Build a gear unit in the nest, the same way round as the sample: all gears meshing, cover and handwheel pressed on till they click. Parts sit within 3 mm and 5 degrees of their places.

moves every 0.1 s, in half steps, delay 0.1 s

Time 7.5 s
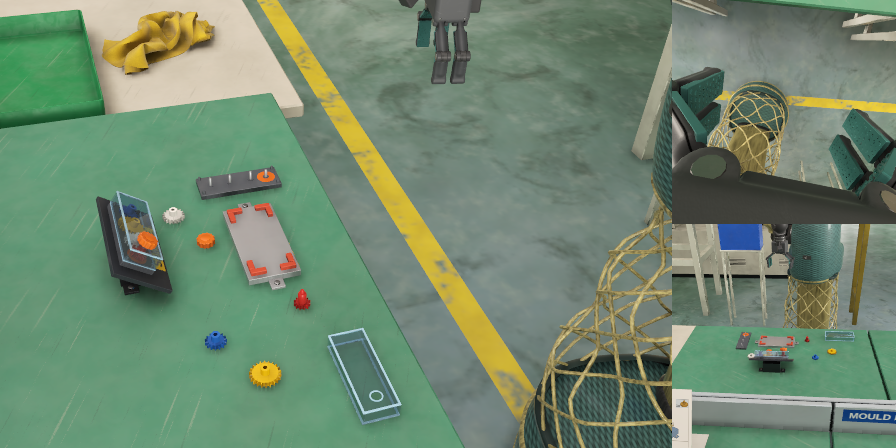C539 R549661554501600499489501599112e606544640

hold
B504500506
R500500500 B513500520
R496502496 B524501537
B533502551
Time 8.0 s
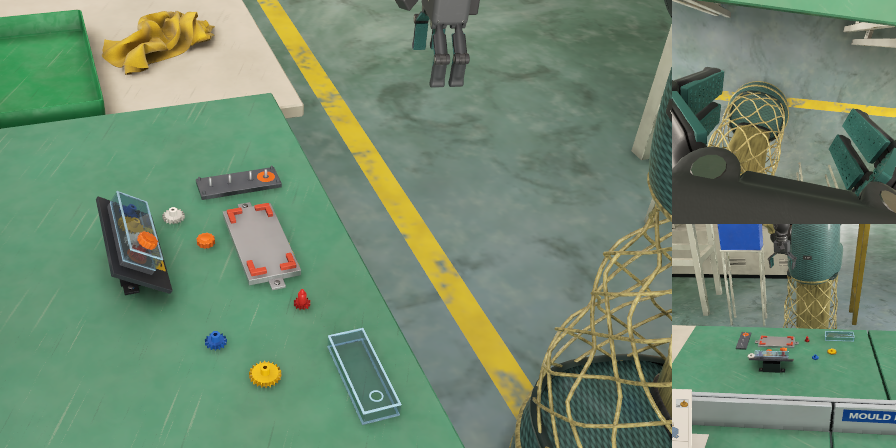C539 R546661548500600499485501599112e601544638

R495504493 B539502557
R501500496 B539502557
B534502551
B525501537
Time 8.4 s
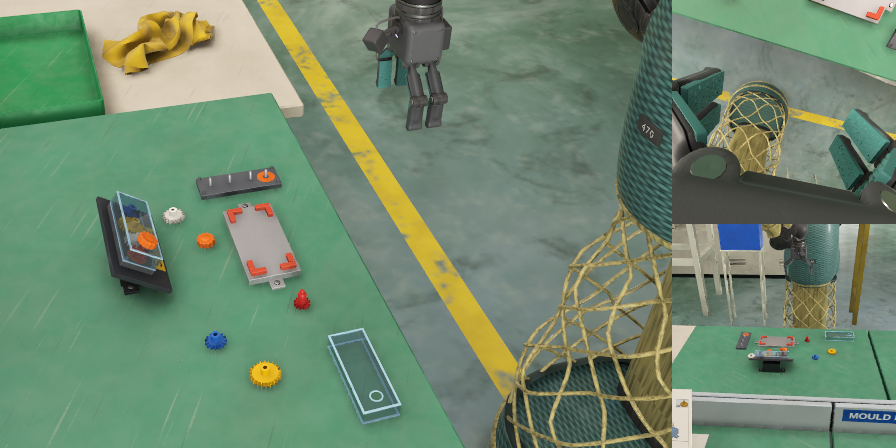C539 R532662517501600499469501595112e573544617

B514500519
R505496507
hold
hold
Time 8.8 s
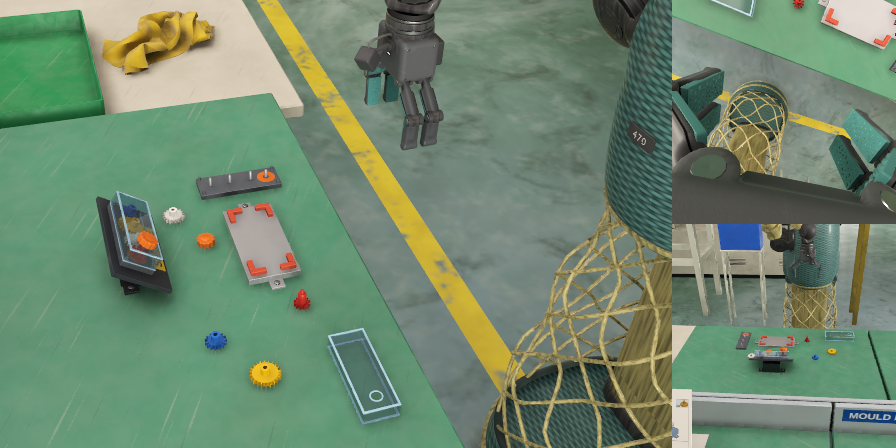C539 R529661509501600500464501593112e562544607

hold
hold
hold
R490504515500500500460
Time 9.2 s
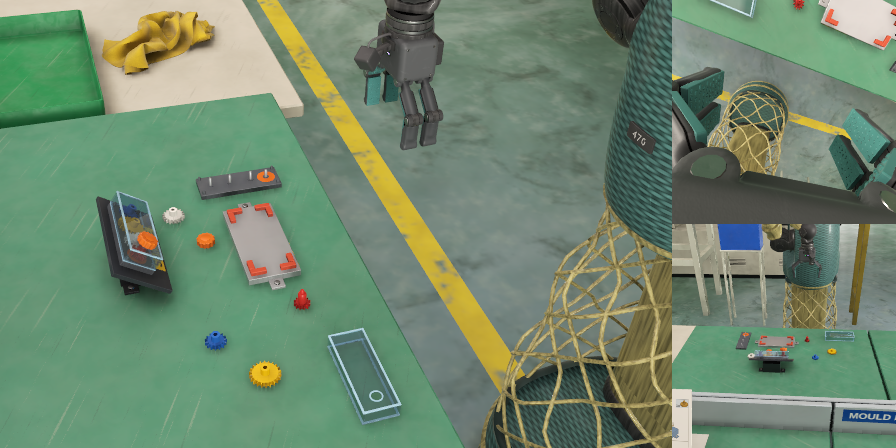C539 R529661509501600499464501593112e562544607

R472512529
R452522545
R440528562500502500500e478526542
R432534571e475530550
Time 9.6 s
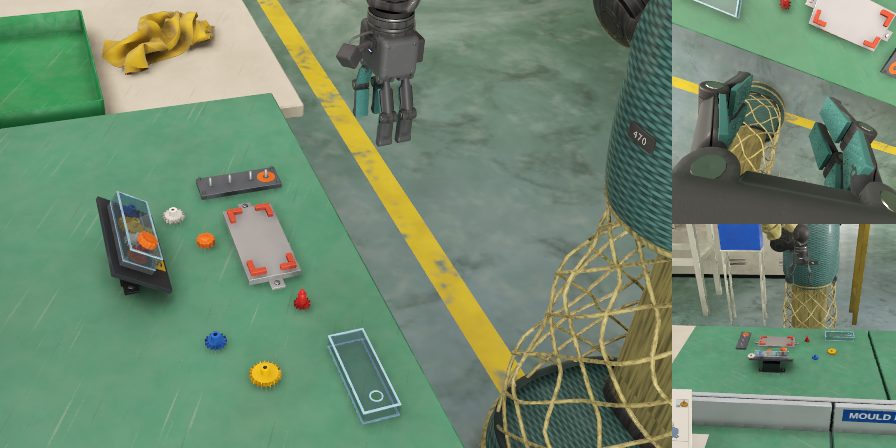C539 R522665516501600499464501593072e560546611

R429536573e476532548
R428538572e476534545
R428542572501502501500e476534542
R428544572e477534538
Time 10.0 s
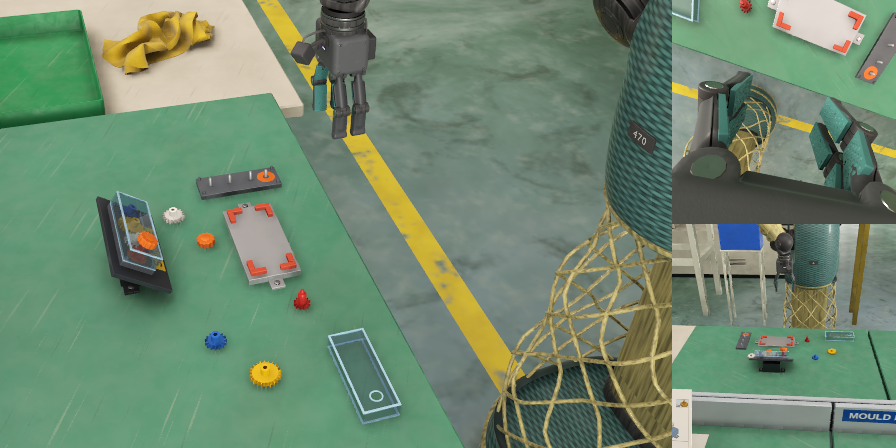C539 R506673532501600499465501594072e554554622

R428546572e478536537
R432548571e477538535
R430550569500502503500e476540533
R432556568e473542527
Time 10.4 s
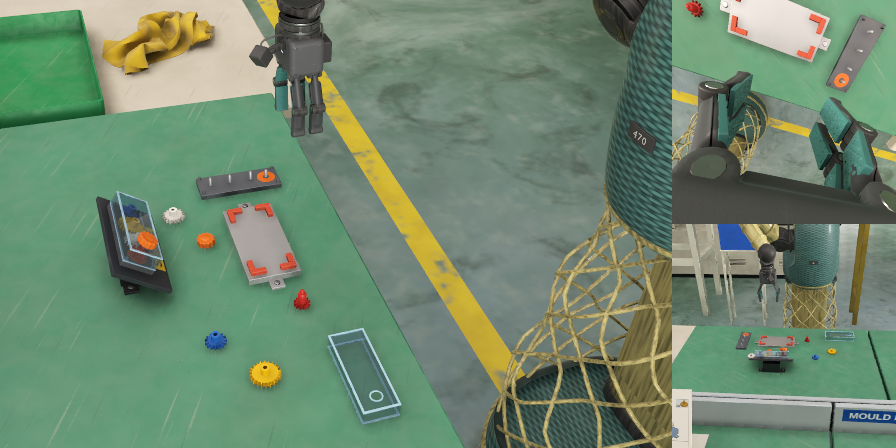C539 R491683548501600499465501594072e549562631

R434558565e473544524
R437564562501502501500e471544520
R440568562e470546516
R445576556e468548512
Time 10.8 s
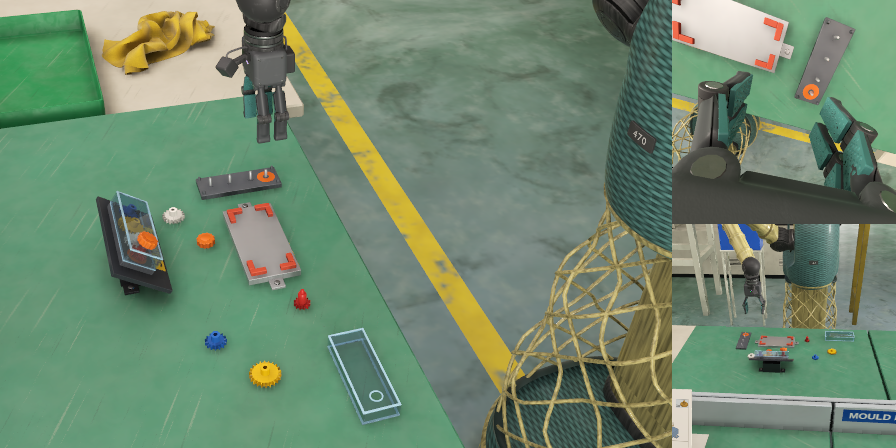C539 R477697562501600499467501594072e543572637

R450582547e466550505
R461584538e467550498
R473580524500502503500e470544495
R487562512e477532490
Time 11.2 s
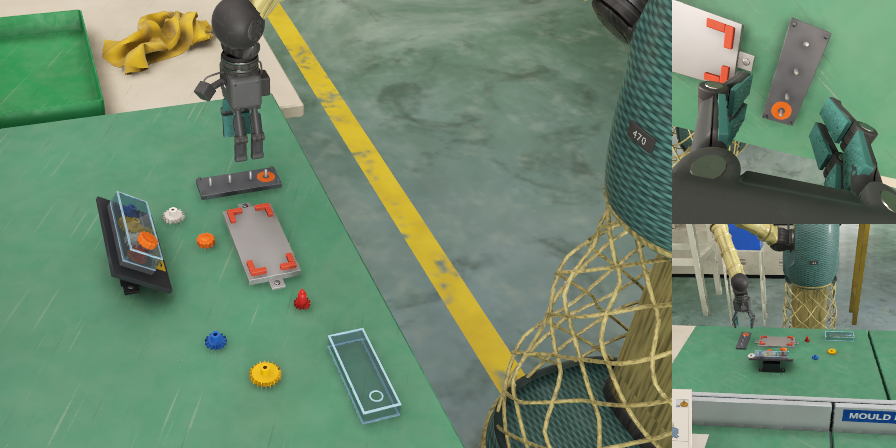C539 R467715572501600499467501594072e535584639

R495540503e485518490
R500516497e493508493
R501504496501500501500e497502497
R501498499e499500499
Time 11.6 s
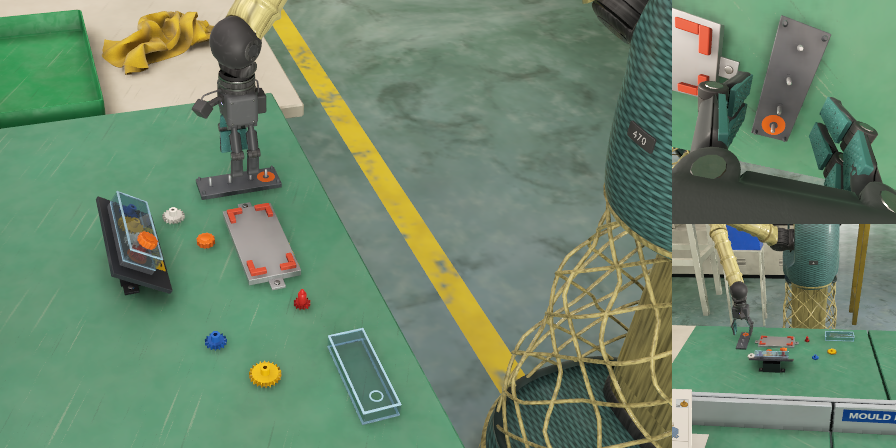C539 R465723573500600499468501595072e532589637

Re500500500
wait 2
R500498497
R501498496
R501498496
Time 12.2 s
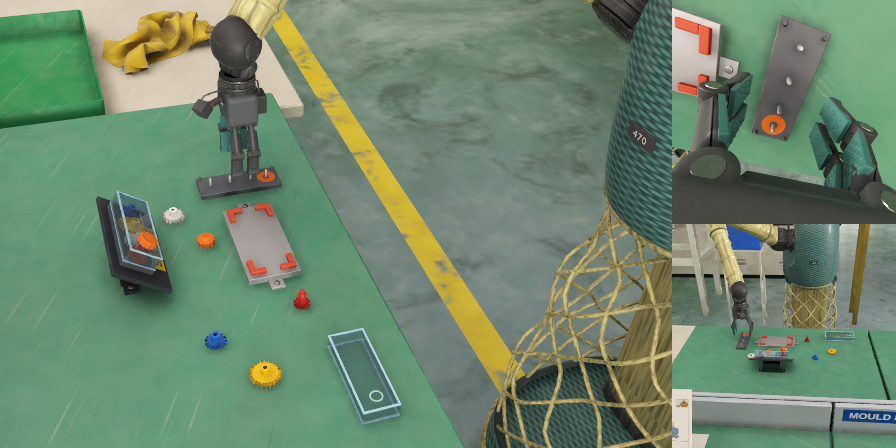C539 R465723573500600500468500595072e531589637

hold
hold
hold
R499514501
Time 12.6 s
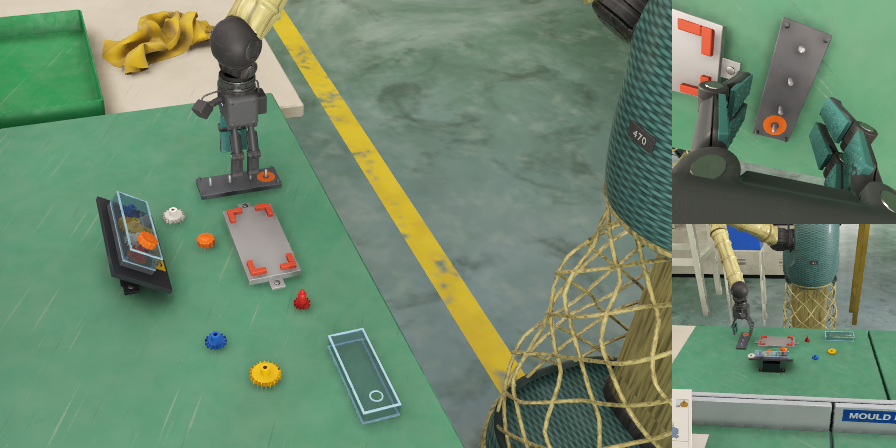C539 R465723573500600500468500595072e531589637

R496530502500502500500
R497542500
R501546499
R501540499
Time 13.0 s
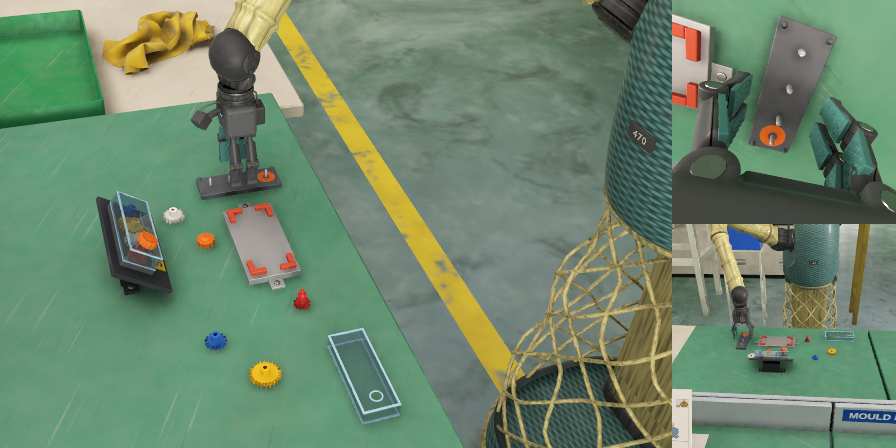C539 R465730573500600500469500595072e529591635

R501532501
R500518500
Re499506504
hold
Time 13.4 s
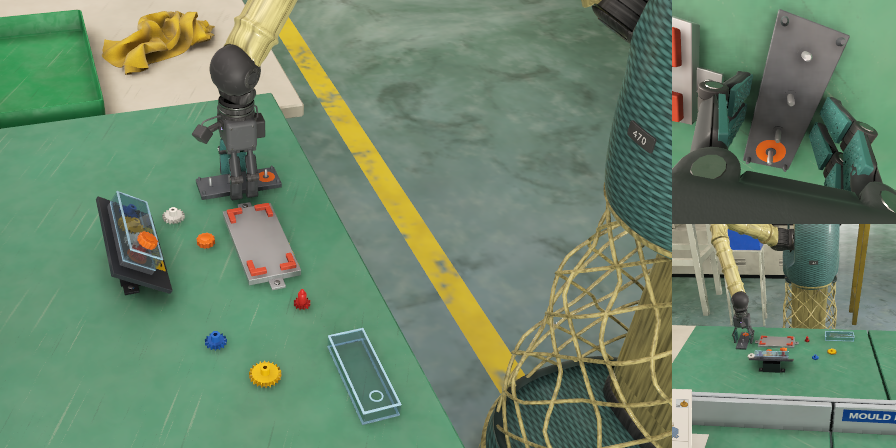C539 R465736573500600500469500595072e527594633

hold
R501498499500500500467
hold
hold
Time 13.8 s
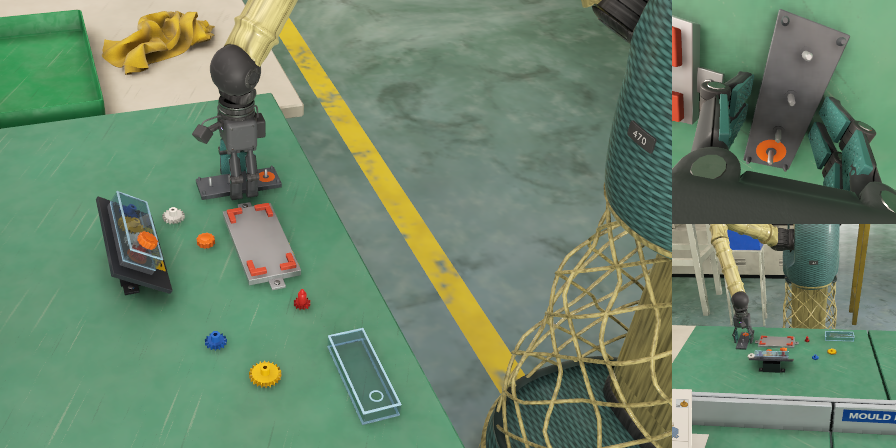C539 R465735573500600500469500595063e527595633

hold
R500496500
R500478500
R501460499500504500500
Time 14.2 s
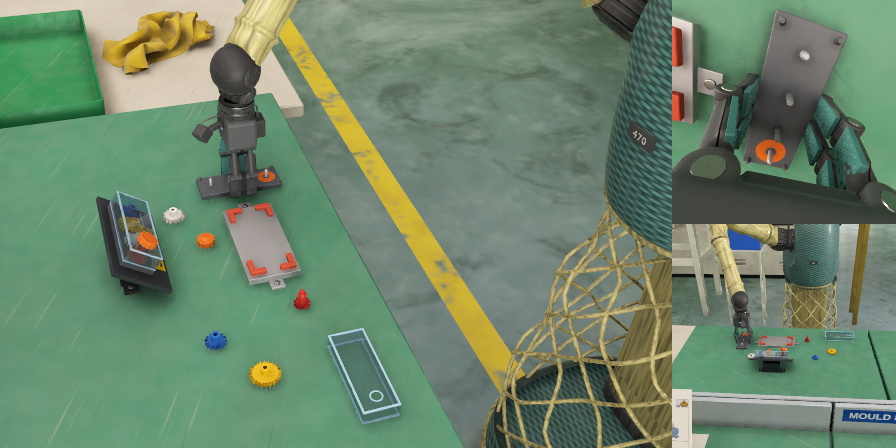C539 R465735573500600500469500595057e527595633

R504454493500516500500
R506460484500528500500e512470489
R507470474500534500500e507472480
R510476468500534500500e504472469
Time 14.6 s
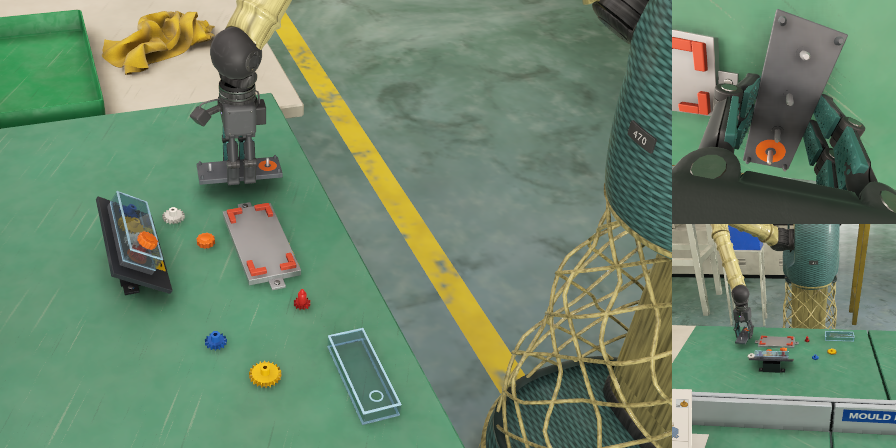C539 R466726571500600500483500599057e530589633

R509480465500534500500e504474463
R512482462500534500500e502476462
R512486462500534500500e502478459
R511488461500534500500e502478456
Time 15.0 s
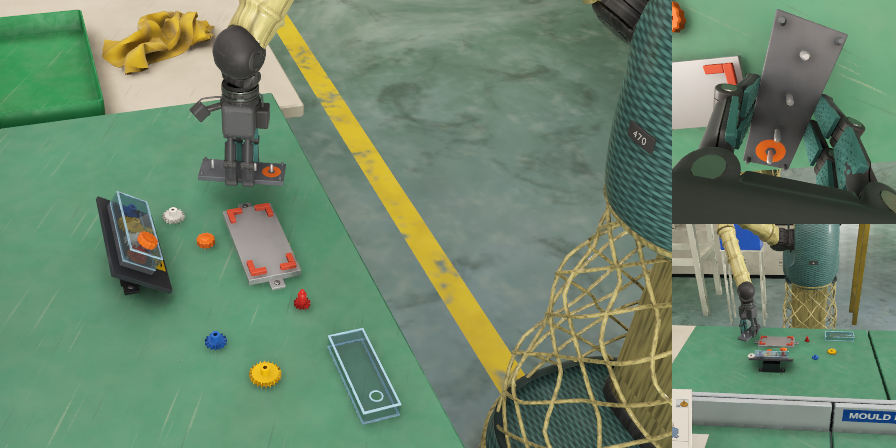C539 R468722563500600500510500600057e530583625

R512492462500534500500e502480456
R512492462500534500500e502480456
R512494460499534501500e502482453
R512496460499534501500e503482452
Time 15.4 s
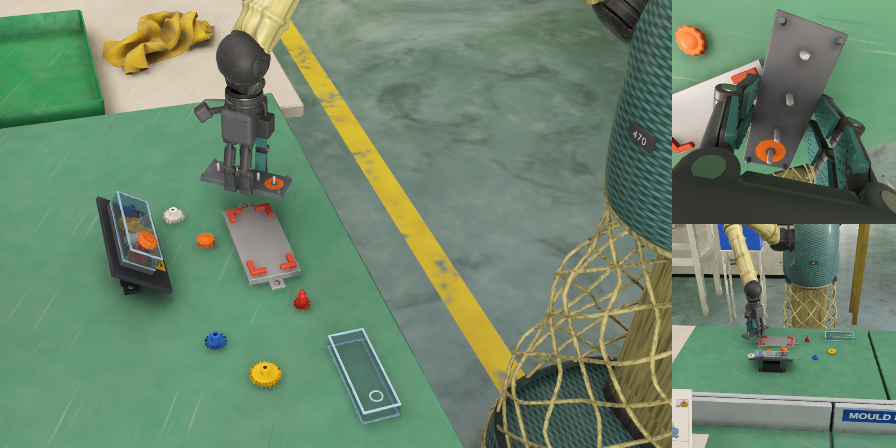C539 R470720555500600500535500594057e531579616

R513498461500536500500e503484452
R512498462500536500500
R511498461500534500500
R511500461500534500500
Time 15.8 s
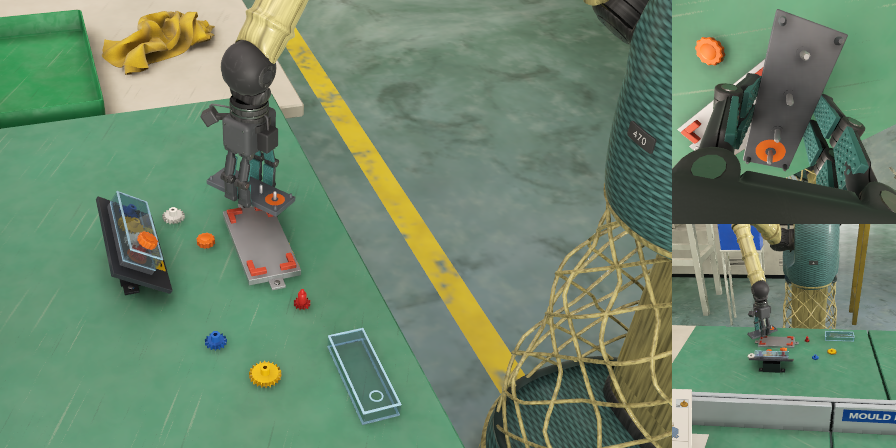C539 R472720547500600500559500581057e531575604

R512502460500534500500
R513504461499534499500
R512506462497534500500e503496454
R511510464499534501500e503498452
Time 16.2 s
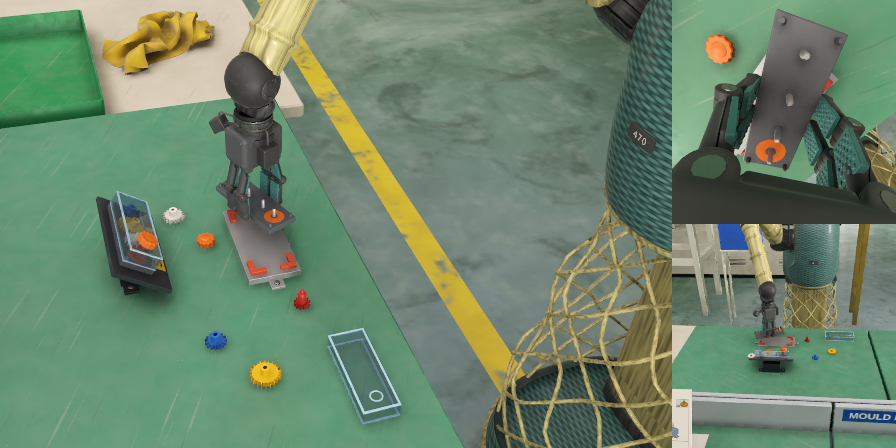C539 R475721539500600500578500562057e532573592

R512514465500534500500e501500448
R511518467500534500500e501504448
R507522474500532500500e499508456
R505524486500526500500
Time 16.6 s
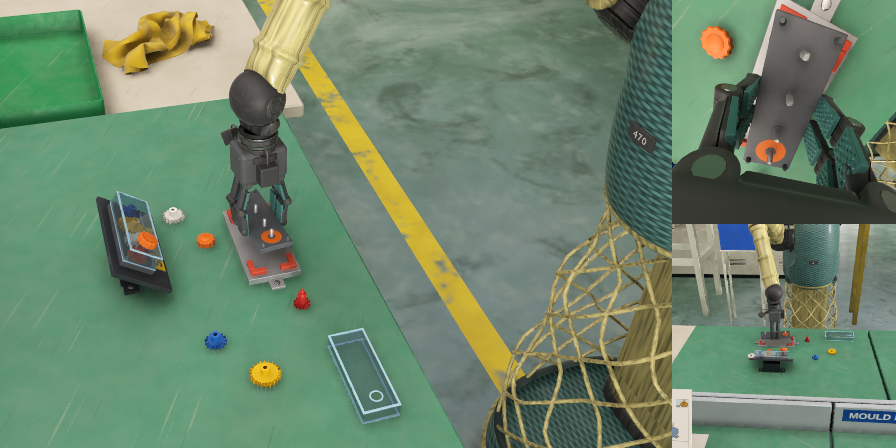C539 R477725531500600500592500540057e533573581

R502514494499514501500
R501504499
R500498500500502500500
hold
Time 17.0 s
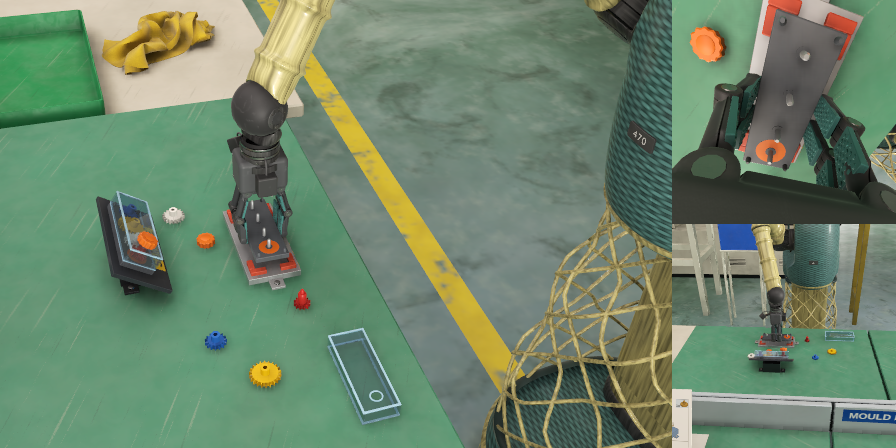C539 R477727530500600500595500531057e532574577

R500502500
R501508501
R502514504
R500522503
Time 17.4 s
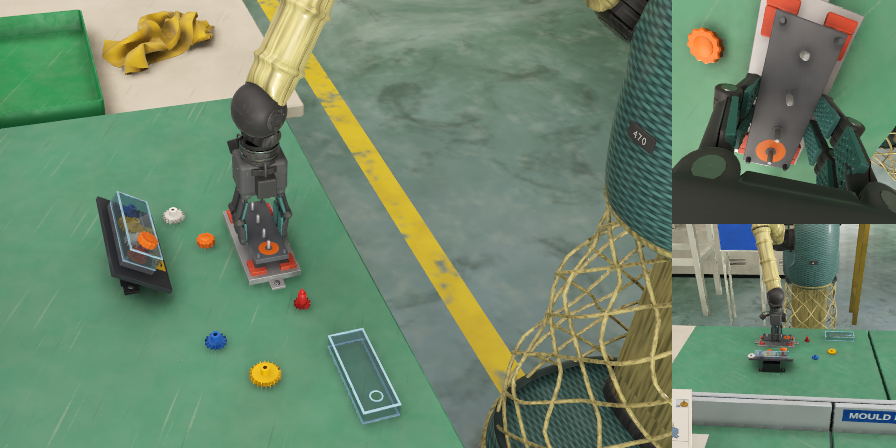C539 R477728530500600500595500530057e532575576

R500524500
R499516499
R501504499
hold
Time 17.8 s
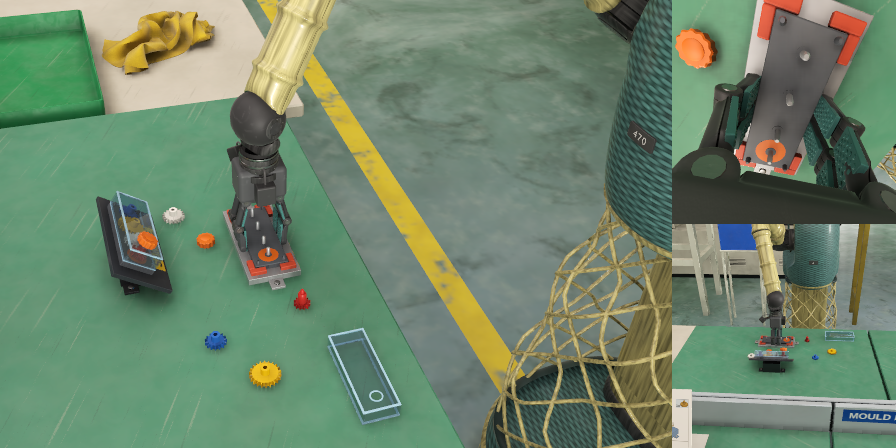C539 R477732531500600500595500530057e530577575

hold
R501502499500500500514
hold
hold
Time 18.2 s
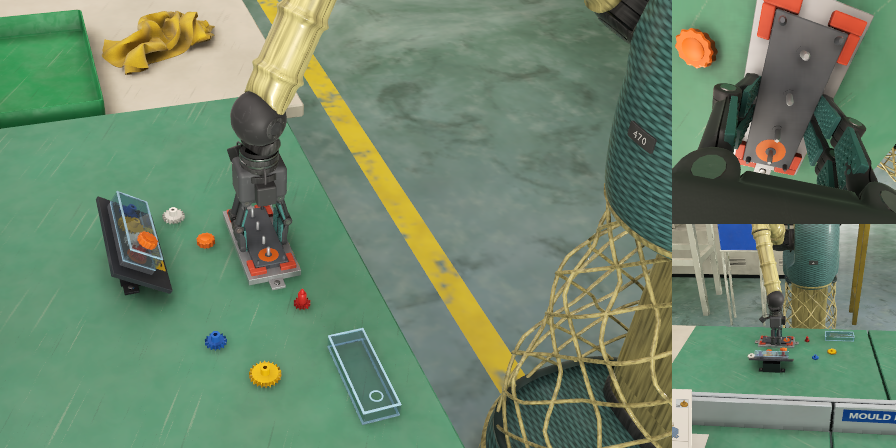C539 R477732531500600500595500530065e531577575

R501500501
R501494501
R500470500
R498446496e519468517
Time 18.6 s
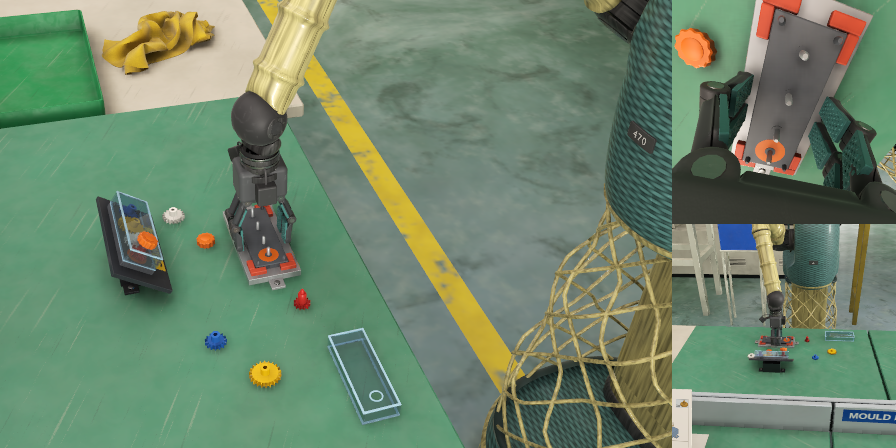C539 R477731531500600500595500530071e531577575

R495438479500490500500e516472515
R489448458500480500500e510486504
R480462432500474500500e499504486
R477472412501470499500e491520474
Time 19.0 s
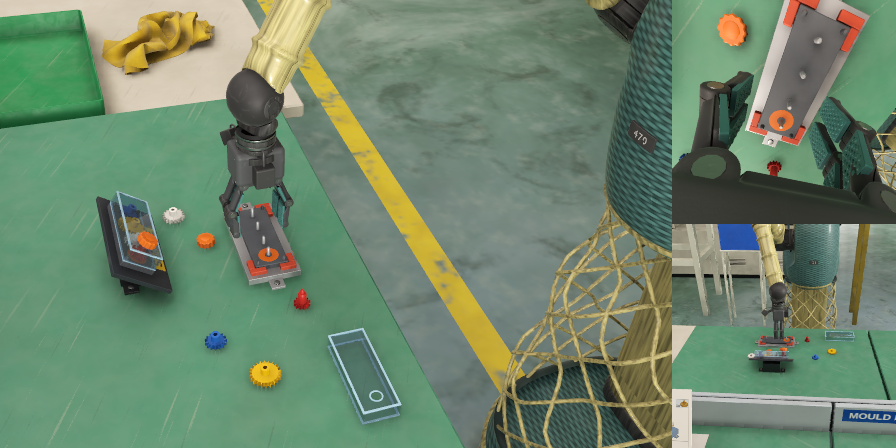C539 R475719524500600499592501540071e534572577

R475478402500468500500e485530463
R475486402500468500500e483536458
R475492402500468500500e480542456
R473500401500468500500e480548453
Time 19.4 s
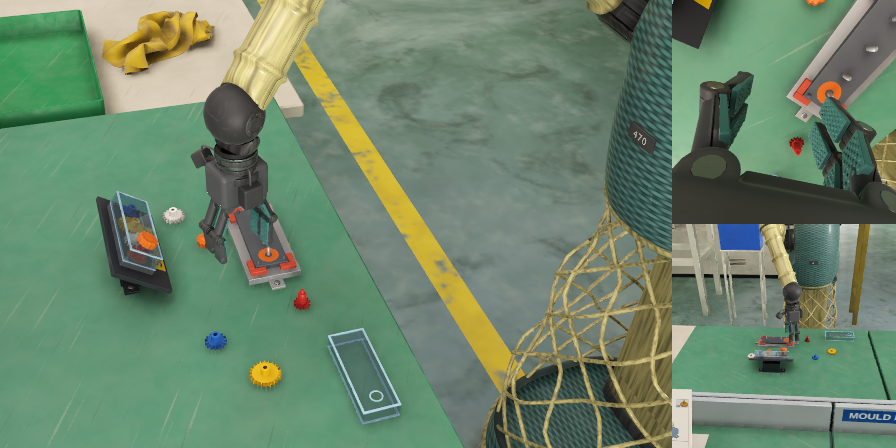C539 R469715504501600500580499561071e531577570

R473506401499468501500e481552449
R475510402499468501500e483556447
R477518412499470501500e484560448
R480526426499474501500e487558454
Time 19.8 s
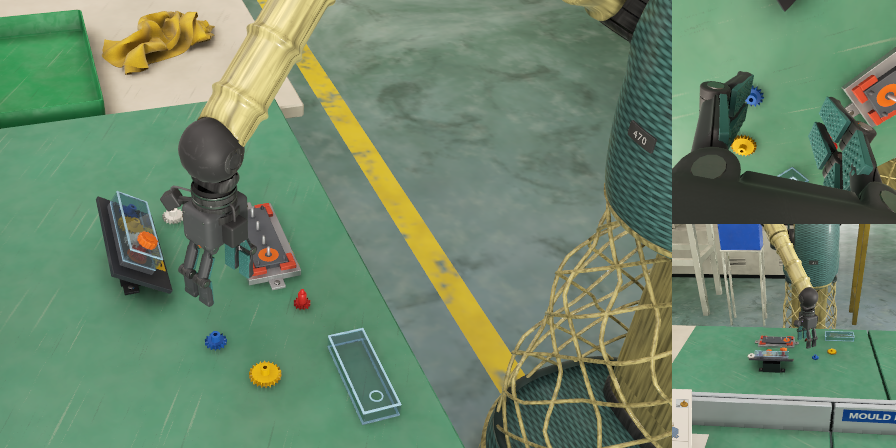C539 R463717482501600500562499578071e527589558

R487528451499482501500e490546469
R493524475499488501500
R498516493499494501500
hold
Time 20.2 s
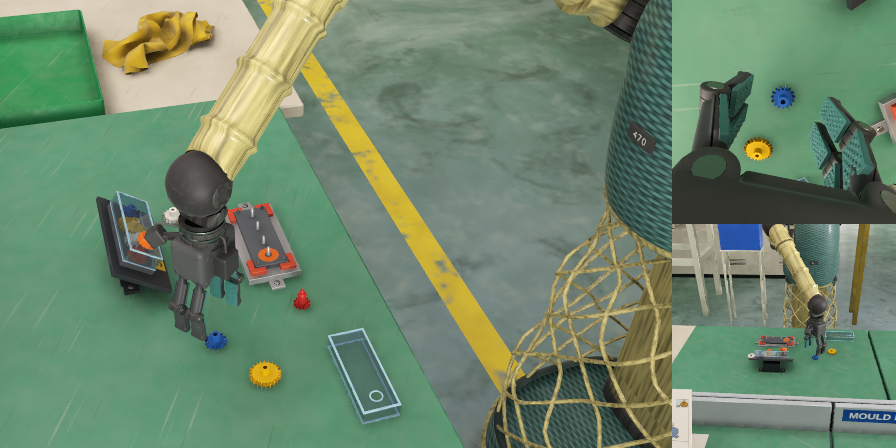C539 R461722473500600500552500585071e525600551

hold
hold
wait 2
R499500501
hold
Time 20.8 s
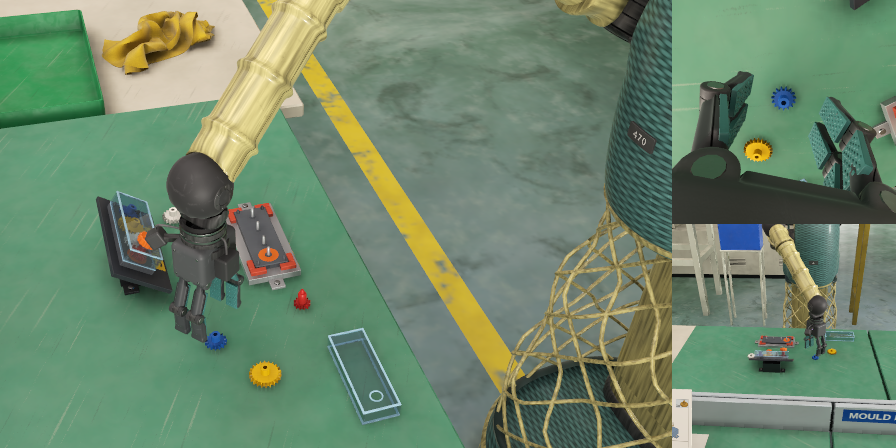C539 R461723473500600500552500586071e525600551

R501500501
hold
hold
R508518497500504500460
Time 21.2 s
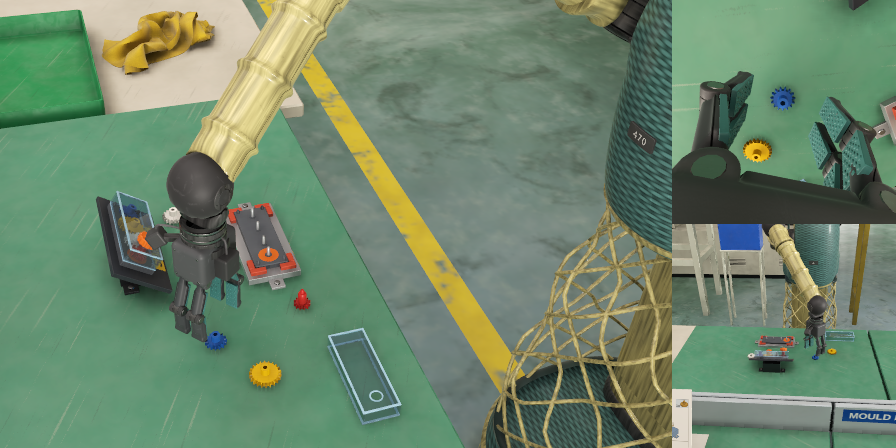C539 R461723474500600500552500586071e525600551

R517538493500506500460
R514548494500504500460
R503542497500502500473
R500526500
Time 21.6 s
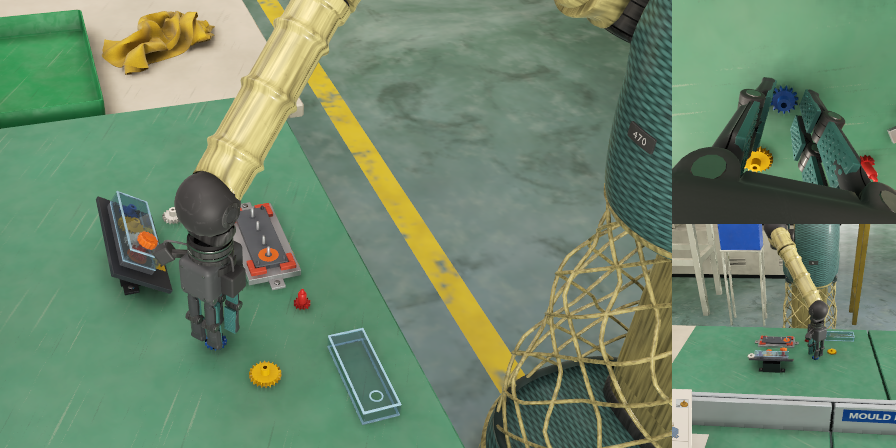C539 R463731473500600500554500584025e524603548

hold
hold
hold
hold
R500500500500500500477
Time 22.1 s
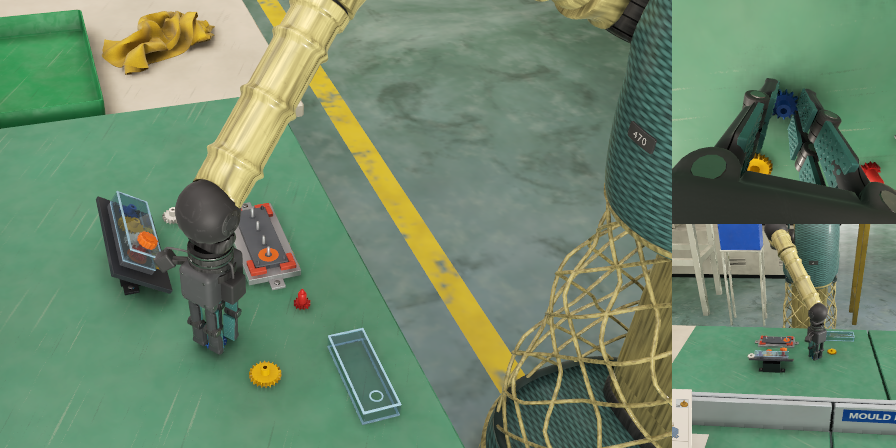C539 R463733473500600500555500584023e524605548

hold
hold
hold
R501496499
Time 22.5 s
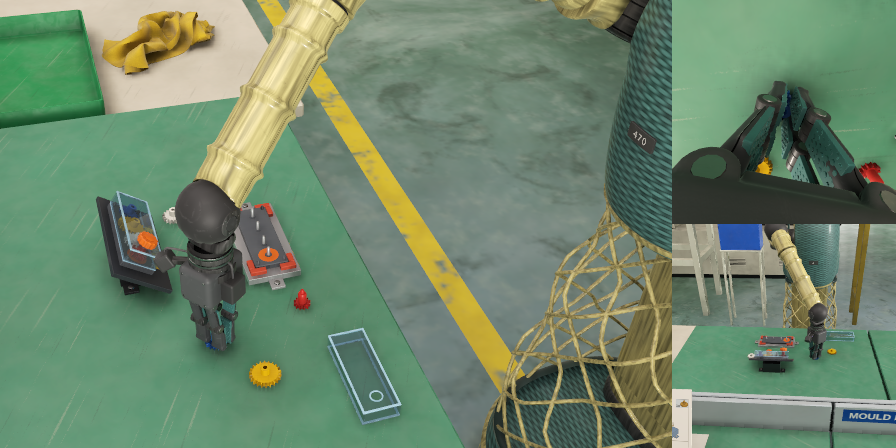C539 R463733473500600500555500584008e524605548

R501478499
R502458504500498500500
R504444520500490500500e502462534
R505442539500480500500
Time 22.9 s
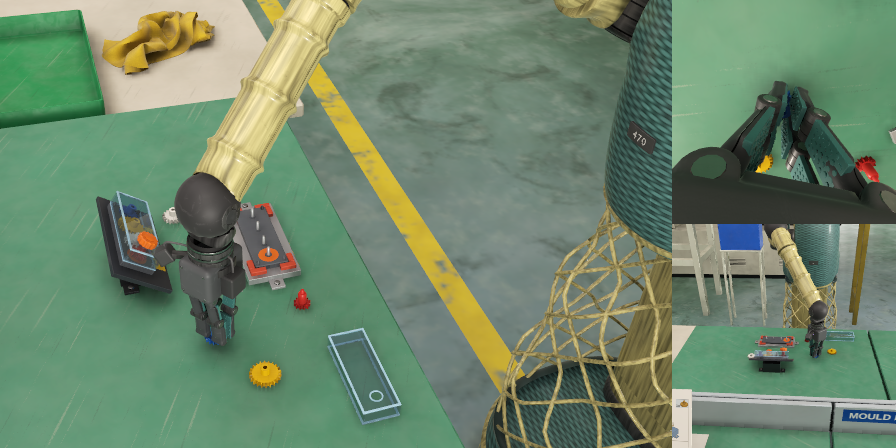C539 R463729473500600500554500584007e525602548

R507452568500472500500
R511460587501468499500
R513470600501466499500e498458595
R513478603501466499500e499466601
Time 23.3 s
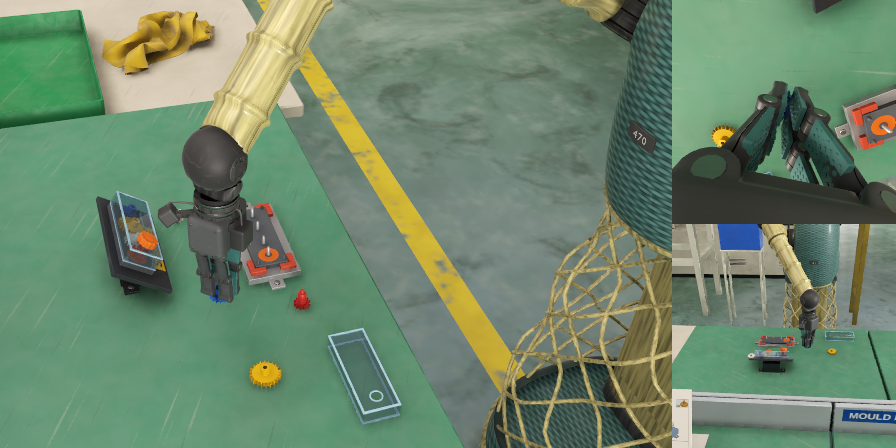C539 R465718486499600500537501593007e525591563

R514486604501466499500e500474599
R513488603501466499500e503478596
R513494605501466499500e503482596
R513498605501466499500e506486596
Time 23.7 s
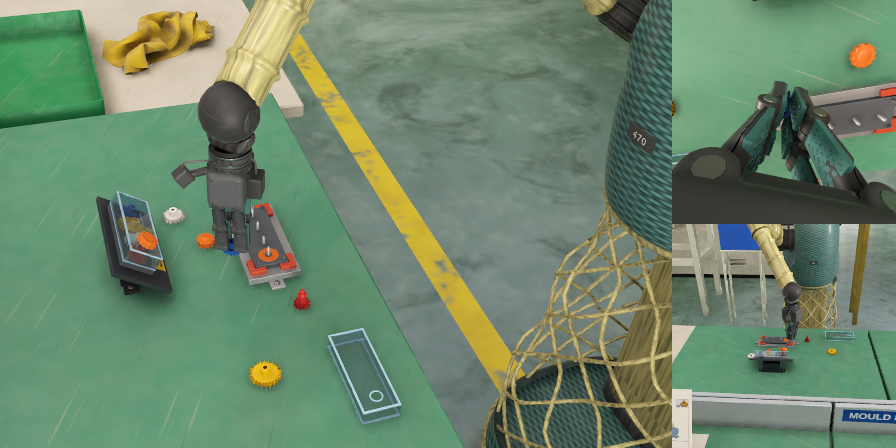C539 R468714508499600499512501599007e525584584

R514502604501466499500e507494595
R513508603503466500500e508500593
R511516593503470500500e506506583
R510524579501474499500
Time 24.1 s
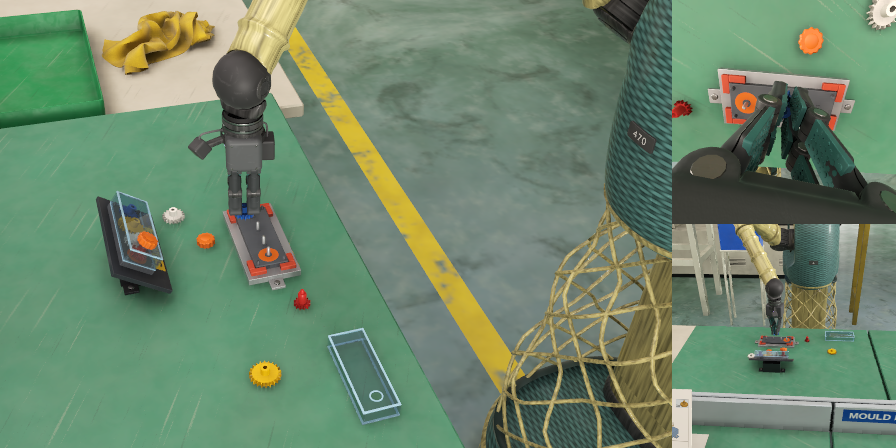C539 R471715531500600500486500599007e527582606

R507526552501480499500
R504524528500486500500
R502514510
R501504501501498501500
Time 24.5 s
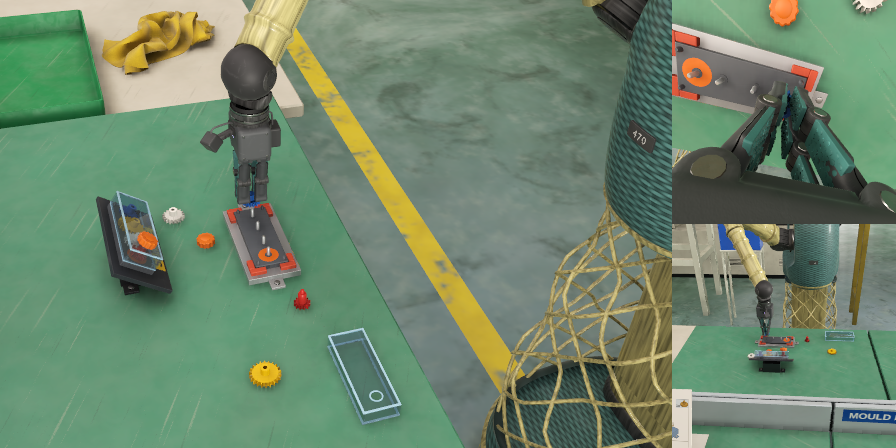C539 R473720544500600499470501595007e527585616

hold
hold
hold
hold
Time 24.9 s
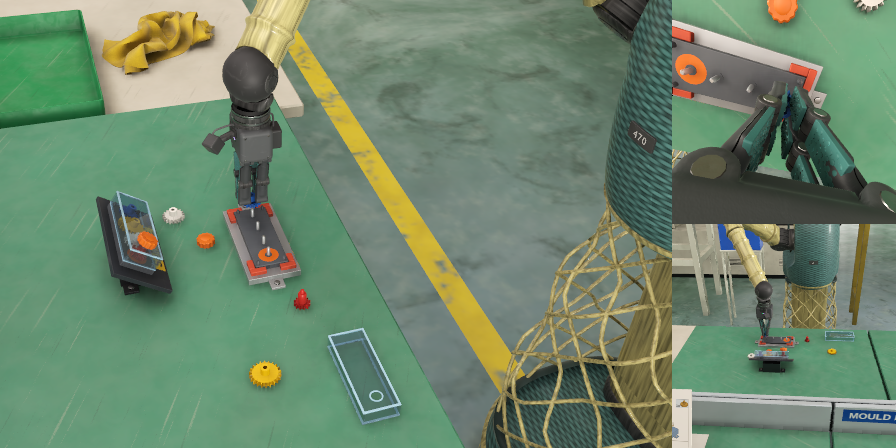C539 R473721544500600500469500595007e527585616

R500500497
hold
hold
hold
R501502499500490500500
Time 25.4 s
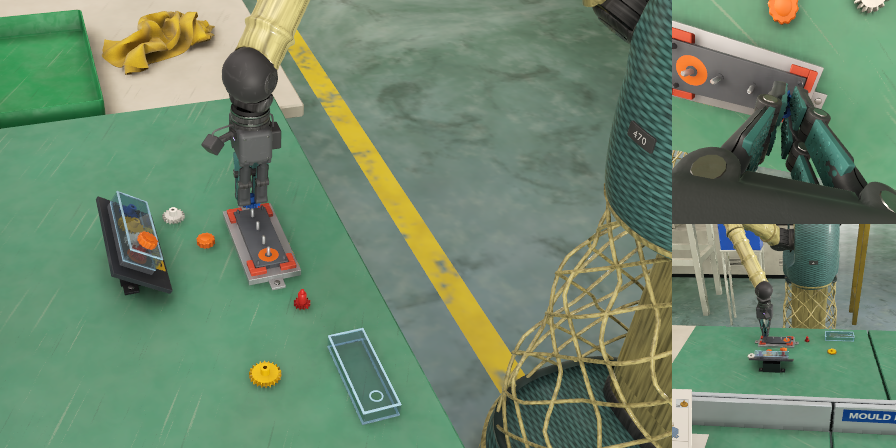C539 R473721544500600500469500595007e527585616

R503506497500480500500
R503508497500476500500
R503510497500478500500
R501514499500486500500e492518506
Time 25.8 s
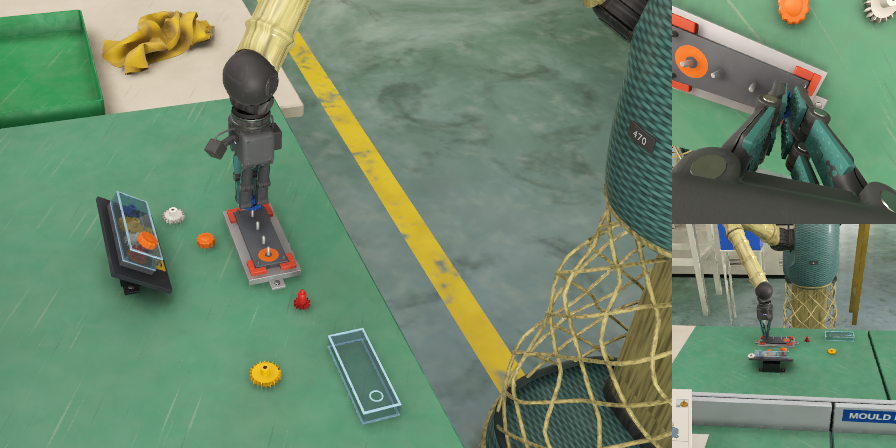C539 R473722543500600500458500591007e526586616

R501518499
R500522500
R500520500
R501512499
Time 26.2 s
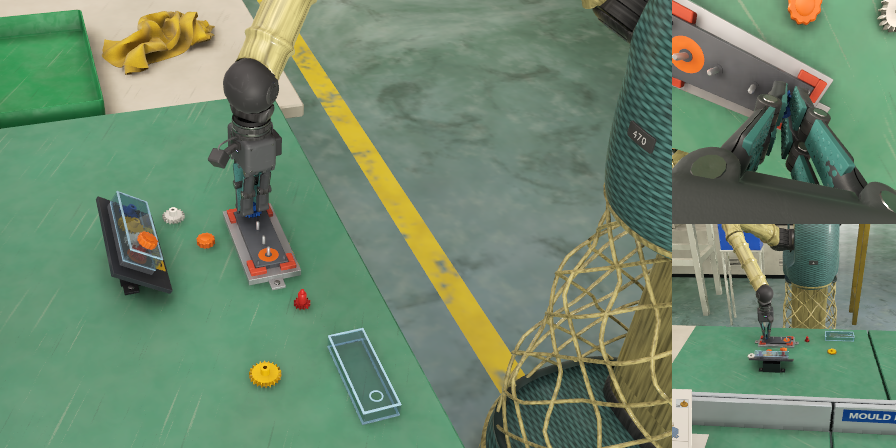C539 R473726543500600500453500588007e525589617

hold
hold
R500502500501500499516
hold
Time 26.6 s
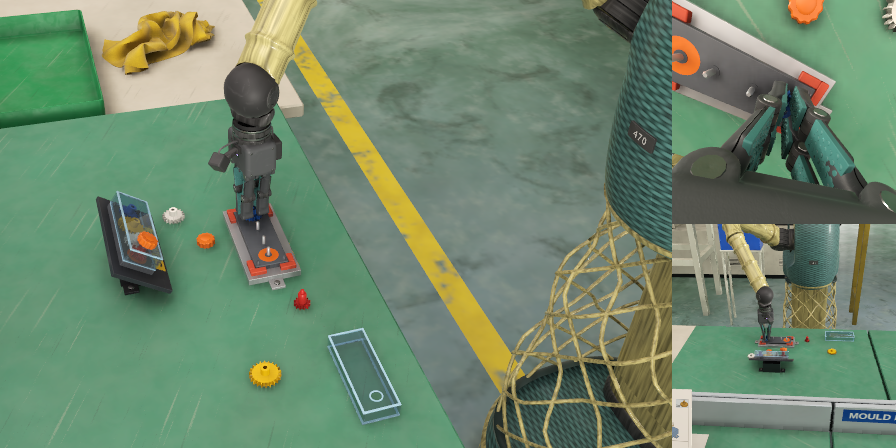C539 R473727543499600500453500588007e524590616

R500502500500500500500
hold
R501492499
R501474499
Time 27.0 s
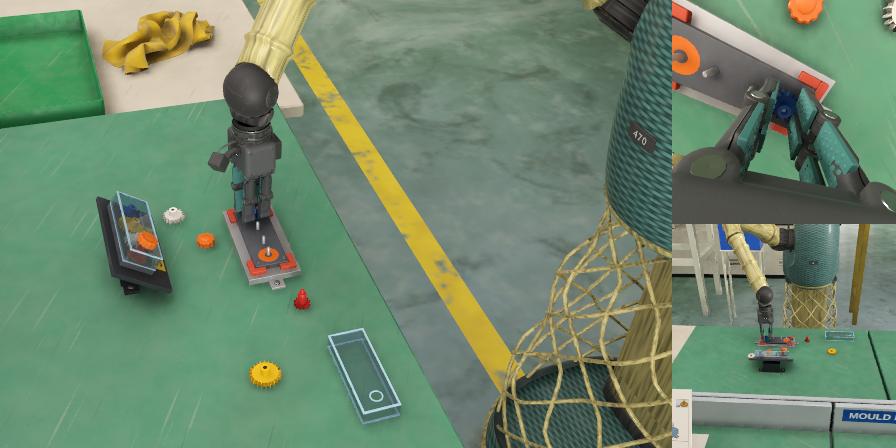C539 R473727543500600500453500588023e524590616

R502460486
R505456459500502500500e506482484
R506464430e499488459
R507474407500504500500e493492435
